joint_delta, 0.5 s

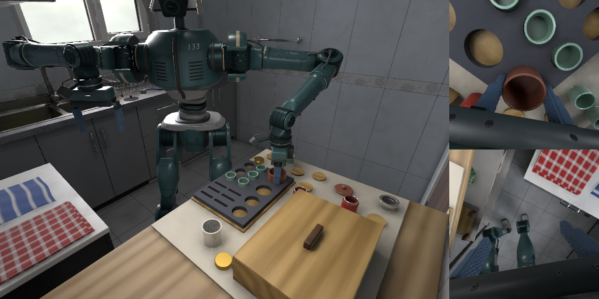R joints 104 55 -95 124 -79 91 -111, 367 -200 245, 0 0 -100, -1 -100 0, 110. L joints 83 79 -111 120 -106 67 -55, 335 350 50, 0 1 -100, -98 17 1, 59. Torso joints 421. Base. Camera 1031 210 534, -87 -5 -48, -4 100 -3

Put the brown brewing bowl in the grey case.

L504503504504504507499515 B500500500
